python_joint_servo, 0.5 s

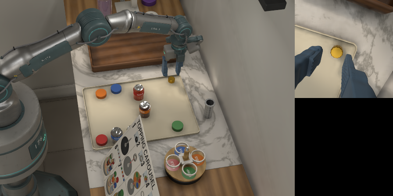R joints -37 66 48 -1 66 101, 627 452 68, 0 -1 -100, 89 45 0, 42. Torso joints 246. Base. Camera 806 -996 1589, -13 63 -76, 97 23 3
arm.servo_j([-0.653, 1.160, 0.835, -0.014, 1.148, 1.762])
arm.gripper.move(0.042)
torso.move(0.246)
base.move(0.000, 0.000, 0.000)

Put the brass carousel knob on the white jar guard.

arm.servo_j([-0.652, 1.204, 0.870, -0.007, 1.060, 1.760])
